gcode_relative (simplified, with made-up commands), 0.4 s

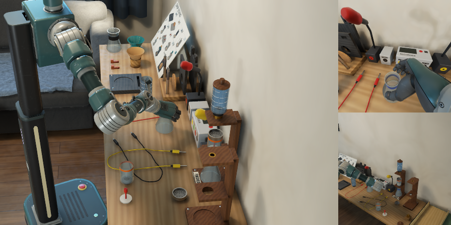R 465 -192 855, 23 53 -82, 91 -41 -1, 66, tips 15 6 125, 21 87 126, 4 88 125, -12 88 122, -27 88 109. Base. Camera -358 -1776 2175, 38 71 -59, 90 -44 4

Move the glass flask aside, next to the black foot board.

G91 G1 X-0.3 Y0.6 Z-1.0 A0.0 B0.0 C0.0 S59.1
M100 (thumb) 0.7 2.6 0.0
M100 (index) 0.0 -3.9 0.0
M100 (middle) 0.0 -4.7 -0.2
M100 (ring) 0.1 -4.8 0.0
M100 (little) -0.6 -3.9 0.0
